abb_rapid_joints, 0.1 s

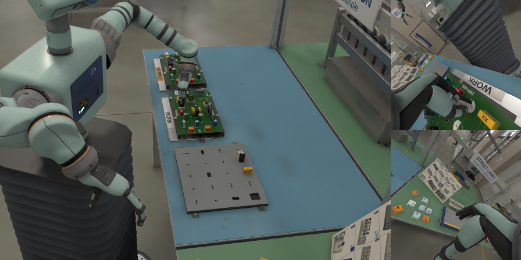R joints 54 131 -42 118 133 -62 32, 366 -434 422, 0 0 -100, 100 0 0, 81, tips 13 -10 103, 18 89 104, 3 90 105. L joints -34 85 1 91 151 -74 -91, 211 511 62, 0 0 -100, -19 98 0, 12, tips 13 -21 105, 13 -54 106, 5 -36 56. Torso joints 311. Base. Camera 635 -942 1040, -19 78 -60, 96 27 4
T_ROB_R: MoveAbsJ [53.9,131.0,-41.6,118.0,132.7,-62.2,32.4], vmax, fine, tool0;
T_ROB_R: g_MoveTo 80.6;
T_ROB_R: Set_thumb [12.6,-10.3,103.3];
T_ROB_R: Set_index [17.8,89.0,104.3];
T_ROB_R: Set_middle [3.4,89.6,105.3];
T_ROB_L: MoveAbsJ [-33.7,85.3,0.9,91.4,151.4,-73.5,-90.9], vmax, fine, tool0;
T_ROB_L: g_MoveTo 11.6;
T_ROB_L: Set_thumb [12.7,-21.0,104.8];
T_ROB_L: Set_index [12.9,-54.0,105.6];
T_ROB_L: Set_middle [5.3,-36.4,55.7];
Set_torso [310.7];
Set_base [0.0,0.0,0.0];

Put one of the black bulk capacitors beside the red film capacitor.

T_ROB_L: MoveAbsJ [-32.7,84.9,0.1,90.9,151.1,-74.2,-91.1], vmax, fine, tool0;
T_ROB_L: g_MoveTo 0.0;
T_ROB_L: Set_thumb [13.0,-28.3,103.5];
T_ROB_L: Set_index [13.8,-46.5,103.7];
T_ROB_L: Set_middle [5.2,-36.4,55.6];
Set_base [0.0,-0.2,0.0];
